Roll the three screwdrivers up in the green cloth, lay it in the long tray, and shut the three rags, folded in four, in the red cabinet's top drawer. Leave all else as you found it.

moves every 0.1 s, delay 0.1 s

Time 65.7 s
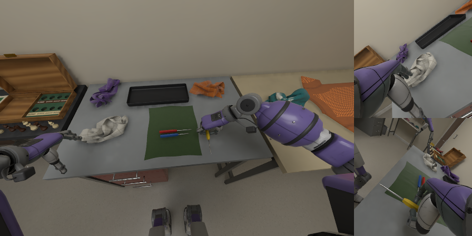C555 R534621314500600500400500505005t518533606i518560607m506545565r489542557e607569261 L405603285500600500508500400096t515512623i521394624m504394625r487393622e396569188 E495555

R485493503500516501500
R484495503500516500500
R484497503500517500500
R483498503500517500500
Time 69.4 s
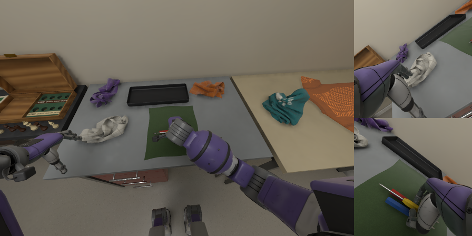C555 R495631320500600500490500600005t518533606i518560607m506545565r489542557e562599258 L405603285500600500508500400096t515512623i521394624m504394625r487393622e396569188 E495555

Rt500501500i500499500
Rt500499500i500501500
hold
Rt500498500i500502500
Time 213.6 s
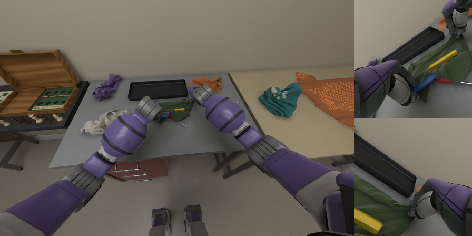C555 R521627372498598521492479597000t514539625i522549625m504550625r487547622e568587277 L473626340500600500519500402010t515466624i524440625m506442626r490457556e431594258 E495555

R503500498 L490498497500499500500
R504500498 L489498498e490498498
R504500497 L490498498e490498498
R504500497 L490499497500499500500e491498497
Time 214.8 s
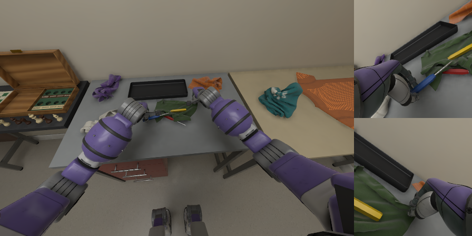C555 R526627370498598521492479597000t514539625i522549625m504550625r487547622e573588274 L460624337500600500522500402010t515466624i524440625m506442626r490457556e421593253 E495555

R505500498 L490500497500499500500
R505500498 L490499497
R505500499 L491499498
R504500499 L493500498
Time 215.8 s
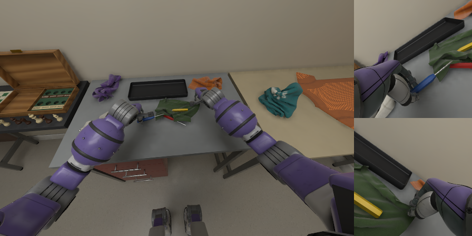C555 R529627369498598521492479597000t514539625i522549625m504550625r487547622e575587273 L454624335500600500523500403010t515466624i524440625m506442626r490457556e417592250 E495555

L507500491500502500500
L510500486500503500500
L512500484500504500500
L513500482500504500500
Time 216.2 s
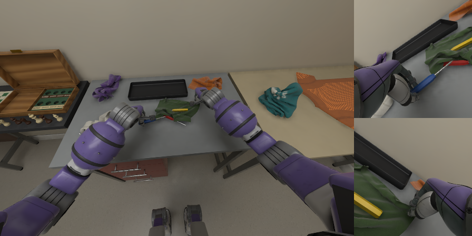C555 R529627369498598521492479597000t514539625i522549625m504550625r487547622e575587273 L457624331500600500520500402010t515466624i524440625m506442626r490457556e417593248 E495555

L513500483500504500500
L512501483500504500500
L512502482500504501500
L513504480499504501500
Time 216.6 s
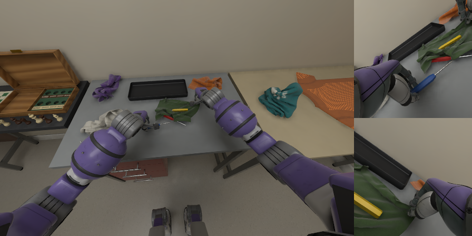C555 R529627369498598521492479597000t514539625i522549625m504550625r487547622e575587273 L462624323500600500514500401010t515466624i524440625m506442626r490457556e417594244 E495555

L514506479499503501500e500502491
L512508481500503502500
L509509485500503502500
L505509492
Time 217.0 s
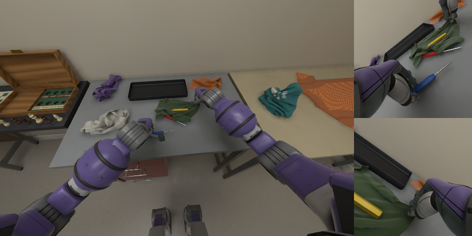C555 R529627369498598521492479597000t514539625i522549625m504550625r487547622e575587273 L468627315497600500509500400010t515466624i524440625m506442626r490457556e417595240 E495555

L502508497
L500507499
L500505500
L500503500
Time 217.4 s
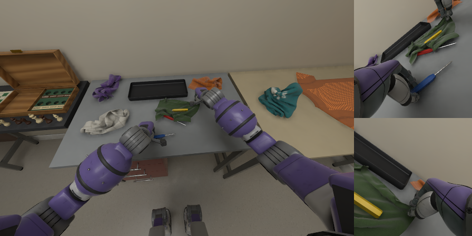C555 R529627369498598521492479597000t514539625i522549625m504550625r487547622e575587273 L468631313497600500509500400010t515466624i524440625m506442626r490457556e417596238 E495555

hold
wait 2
Lt501492498i499504499m500504498
Lt501500500i500501500m500501500
Lt500501500i500499500m500499500
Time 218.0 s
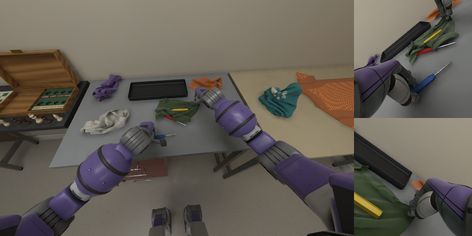C555 R529627369498598521492479597000t514539625i522549625m504550625r487547622e575587273 L468631314497600500509500400010t515466624i524440626m506441626r490457556e417596238 E495555

Lt500501500i500498500m500498500
Lt500501500i500497500m500497500
Lt500502500i500497500m500497500
Lt500504500i500497500m500495500r500501504
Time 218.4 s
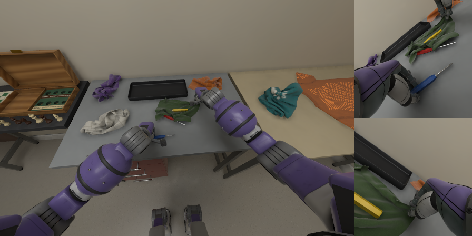C555 R529627369498598521492479597000t514539625i522549625m504550625r487547622e575587273 L468631314497600500509500400014t515468625i524438626m506439626r490457556e417596238 E495555

Lr500503506
Lr500502508
hold
Lr500500504
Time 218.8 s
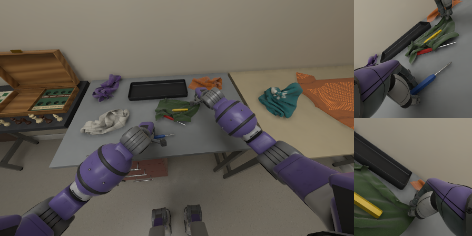C555 R529627369498598521492479597000t514539625i522549625m504550625r487547622e575587273 L468631314497600500509500400022t515472625i524435626m506434626r490460562e417596238 E495555

Lm500500499
hold
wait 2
L500495500500501500500
L500490500500502499500
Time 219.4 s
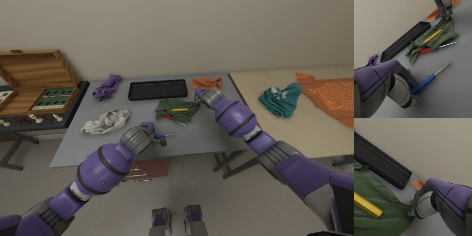C555 R529627369498598521492479597000t514539625i522549625m504550625r487547622e575587273 L468631314497600500509500400022t515472625i524435626m506434625r490460566e417596238 E495555

L500487501500502499500
L500485501500503498500
L500486500500504498500
L500488501500504499500
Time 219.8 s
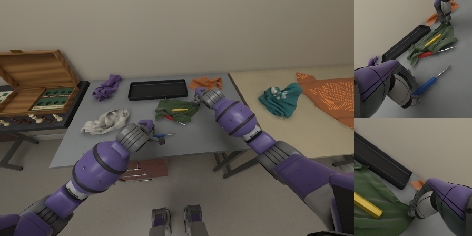C555 R529627369498598521492479597000t514539625i522549625m504550625r487547622e575587273 L469626314499600500505500400022t515472625i524435626m506434625r490460566e416595239 E495555

L506490508500507499500
L513491516500510499500
L521493525500511500500
L527494532500511500500
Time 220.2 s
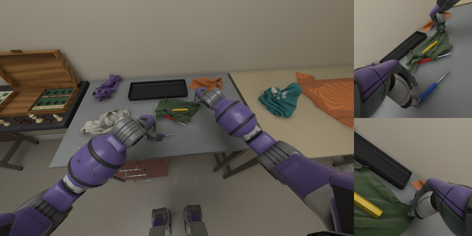C555 R529627369498598521492479597000t514539625i522549625m504550625r487547622e575587273 L471621317500600500495500400022t515472625i524435626m506434625r490460566e416594243 E495555

L526495530500509500500
L520497523500506500500
L510498512
L504499504
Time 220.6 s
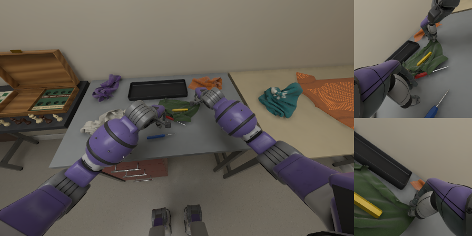C555 R529627369498598521492479597000t514539625i522549625m504550625r487547622e575587273 L481620329500600500482499402022t515472625i524435626m506434625r490460566e423593256 E495555

hold
hold
L501501504500503500500t500497500i500504500m500502500
L502503508500505500500t500494500i500506500m500504500
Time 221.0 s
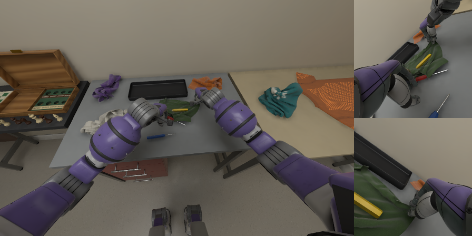C555 R529627369498598521492479597000t514539625i522549625m504550625r487547622e575587273 L482619330500600500481500402022t515472625i524435626m506434625r490460566e425592257 E495555

L504504512500507500500i500506500m500504500
L506504514500508499500t500495500i500505500m500505500
L506504515500509500500t500496500m500505500
L506505515500509500500t500499499m500502500
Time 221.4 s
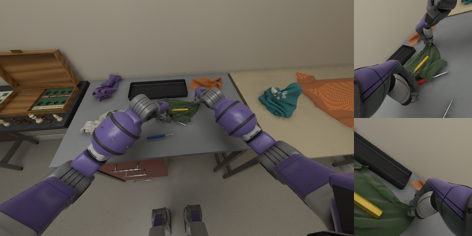C555 R529627369498598521492479597000t514539625i522549625m504550625r487547622e575587273 L484621335500600500471500404009t515465625i524442626m506440625r490460566e425591260 E495555

L506505515501509500500t500495498i500503498m500501499
L505505515501508500500t500499500i500500499m500502500
L504503512500507499500i500499500
L503502509500505499500
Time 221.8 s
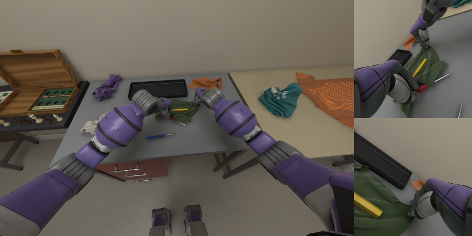C555 R529627369498598521492479597000t514539625i522549625m504550625r487547622e575587273 L487623341500600500459500409004t515462624i524444625m506443625r490460566e426589265 E495555

L502501505
L501501502500501500500e498498503
hold
hold
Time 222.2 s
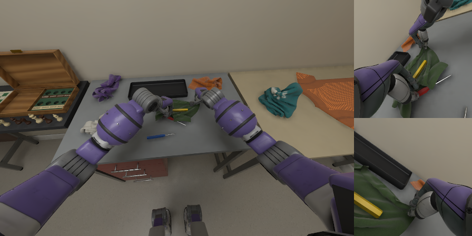C555 R529627368498598521492479597000t514539625i522549625m504550625r487547622e575587273 L487623343500600500456500410004t515463624i524443625m506443625r490460566e427587267 E495555

L500501500
L501503500
L502505500500501500500
L502505500
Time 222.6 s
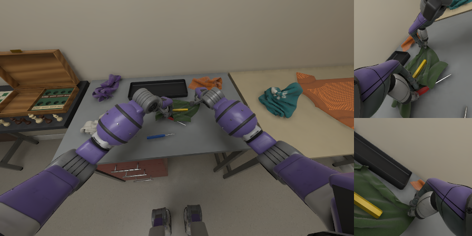C555 R529627369498598521492479597000t514539625i522549625m504550625r487547622e575587273 L488624343500600500456500410004t515463624i524443625m506444625r490460566e426587267 E495555

L502506500500501500500
L502506500500501500500
L502506500500501500500
L502506500500501500500
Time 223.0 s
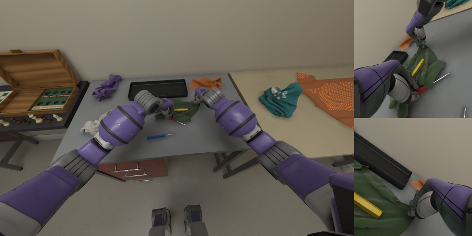C555 R529627369498598521492479597000t514539625i522549625m504550625r487547622e575587273 L488627343500600500454500411004t515463624i524443625m506444625r490460566e427588267 E495555

L501505500500501500500
L501504499500501500500
L500504499m501498501
hold
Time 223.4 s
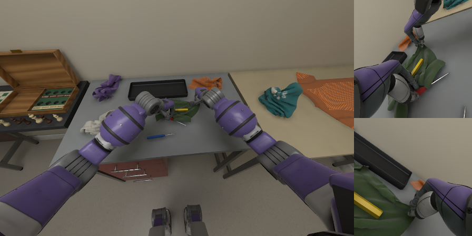C555 R529627369498598521492479597000t514539625i522549625m504550625r487547622e575587273 L489628343500600500453500412004t515463624i524443625m506445624r490460566e428588267 E495555

Lm501497502
Lm500497502
Lm500499500
Lm500501500
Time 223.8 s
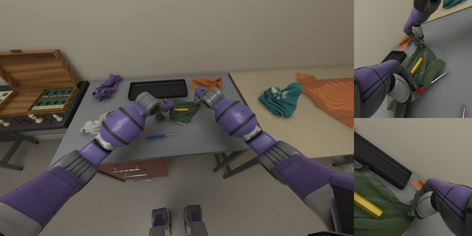C555 R529627369498598521492479597000t514539625i522549625m504550625r487547622e575587273 L489629343500600500453500412005t515463624i524443625m507442626r490460566e428588266 E495555

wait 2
Li500501500
L500501500m499501499
L500503500
L500504500
hold
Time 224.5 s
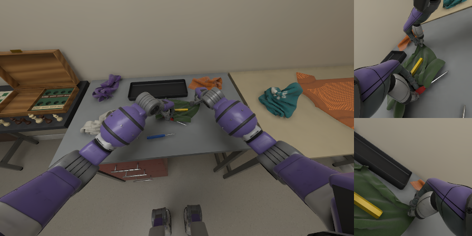C555 R529627369498598521492479597000t514539625i522549625m504550625r487547622e575587273 L489629343500600500453500412005t515463625i524443625m506443625r490460566e428588266 E495555

hold
hold
R504499498
R508498496499500500500 Lm501500500
R512498494498500500500
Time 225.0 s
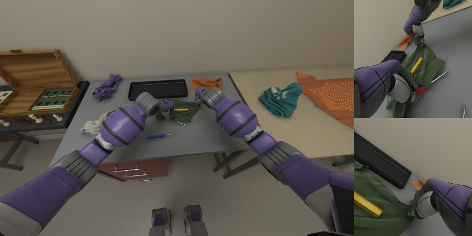C555 R530626368498598521492479597000t514539625i522549625m504550625r487547622e576587272 L489629343500600500453500412005t515464625i524443625m506443625r490460566e428588266 E495555

R515498493498500499500
R516498492498500499500 Lm500501500
R516498491498500500500
R515497491498500500500
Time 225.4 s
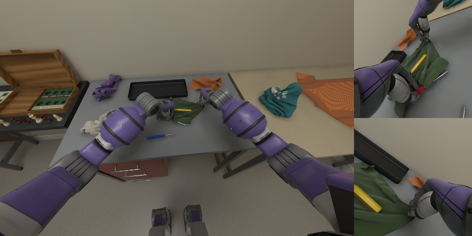C555 R536625365499598518492482598000t514539625i522549625m504550625r487547622e581586270 L489629343500600500453500412006t515464625i524443625m507443625r490460566e428588266 E495555

R516497491498500500500 Lt500498499
R516498491498500500500
R515499492498500500500
R515499491
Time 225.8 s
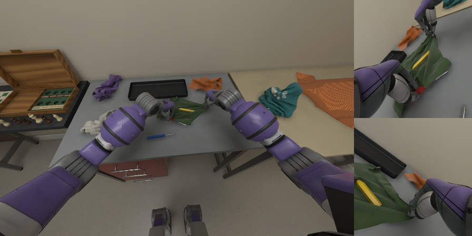C555 R543624361499599516492484598000t514539625i522549625m504550625r487547622e587585267 L489629343500600500453500412005t515464624i524443625m507443625r490460566e428588266 E495555

R516499490498500500500
R516500491
R516500491t504532485e516492491 Lt500498500m499501500
R516500490
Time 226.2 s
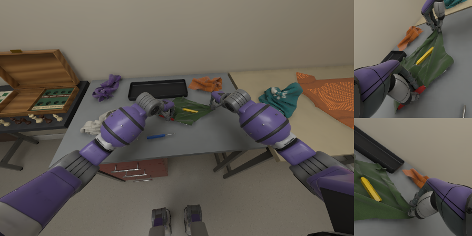C555 R549624356498599514492486599000t514539625i522549625m504550625r487547622e593583263 L489629343501600500453500412006t515464624i524443626m507443625r490460566e428588266 E495555

R516500490i497482491 Lm499501499
R515501490 Lm500501499
R515500490
R514500490 Lt499498499
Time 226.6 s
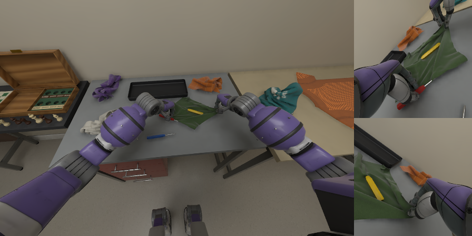C555 R556624352498599514492486599000t515540625i522550625m504550625r487547622e599580258 L489629343501600500453500412005t516464625i524442626m506443625r490460566e428588266 E495555

R515500490 Li499502499
R515500489
R514500489 Lt499497500i500503499
R514500489
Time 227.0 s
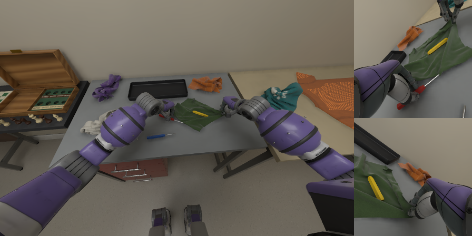C555 R562624347499599514492486599000t515540625i522550625m504550625r487547622e604576253 L489629343501600500453500412005t515464624i523442625m506443625r490460566e428588266 E495555

R515500489 Lt498497500
R515500489
R514501489 Li499503499
R514500489 Lm501501500
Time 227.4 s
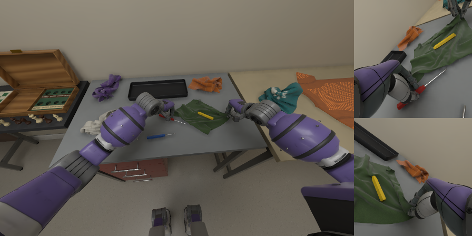C555 R568624343499599514492486599000t514540625i522550625m504550625r487547622e609572248 L489629343501600500453500412005t515463625i524443625m506443625r490460566e428588266 E495555

R514500488
R514500488 Lt499497498
R514501489 Li499504499m500501500
R511500491
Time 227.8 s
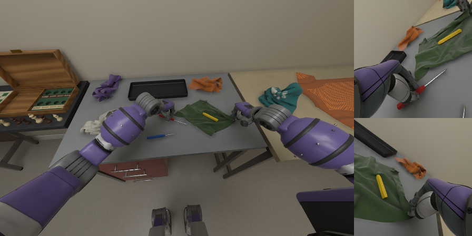C555 R574624337499599514492486599000t515540625i522550625m504550625r487547622e614567244 L489629343501600500453500412005t515463625i524443625m507443625r490460566e428588266 E495555

R508500493
Lm499501500
hold
hold
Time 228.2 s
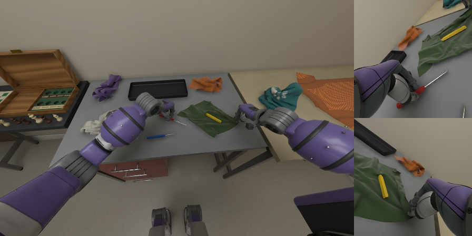C555 R577624335498599514492486599000t515540625i522550625m504550625r487547622e616563241 L489629343500600500453500412005t514464624i523444625m506443626r490460566e428588266 E495555

hold
hold
Lt500496499
R500500500 Li500502499m500501499
Lt501495500i500502500
hold
hold
hold
hold
Lt501495498
hold
Li499502499m501500500
hold
hold
Li500502499
hold
Lm499501500
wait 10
Li500503499m500502499
hold
hold
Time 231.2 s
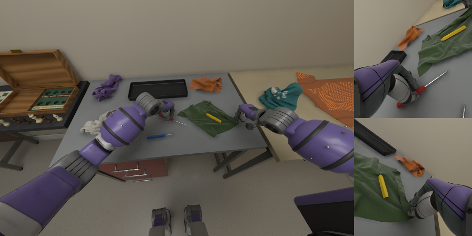C555 R577624335499599514492486599000t515540625i522550625m504550625r487547622e616563241 L489629343500600500453500412005t515463624i524443625m506443625r490460566e428588266 E495555

hold
hold
Li499503499
Lt501495498
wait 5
Li499502500
hold
Lt501495499
hold
hold
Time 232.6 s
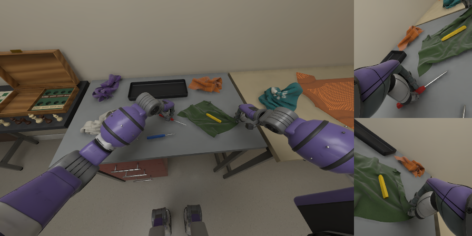C555 R577624335499599514492486599000t515540625i522550625m504550625r487547622e616563241 L489629343500600500453500412005t515463624i523443626m506443625r490460566e428588266 E495555

hold
hold
Li500502499
hold
hold
Lt501494499
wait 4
Lm500502500
hold
hold
Li499503499
hold
hold
Lt501495498
Lm500502499
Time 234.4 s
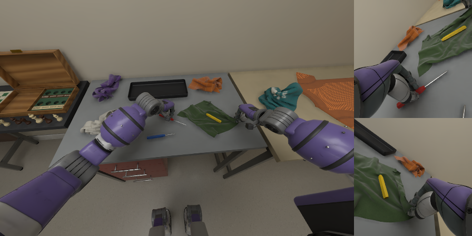C555 R577624335499599514492486599000t515540625i522550625m504550625r487547622e617563241 L489629343500600500453500412005t515463625i523443625m506443626r490460566e428588266 E495555

Li500503499
hold
hold
Rt503523490i497488495m500496497r500504500 L500500500
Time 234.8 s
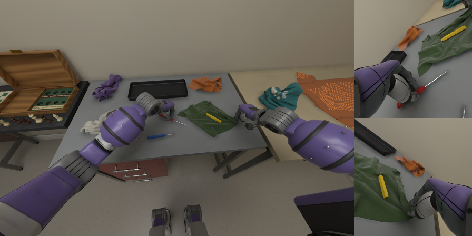C555 R577624335499599514492486599000t515540625i522550625m504550625r487547622e616563241 L489629343500600500453500412005t515463624i524443625m506443625r490460566e428588266 E495555

Rt501504497i499504500m500507499r500509500 L500499500
Rt501489499i500513501m500514500r499517500 L500496500
Rt501486499i501515499m500515500r500512500 L500493500
Rt501486501i500513499r501508499 L500492501t501496499m500501499
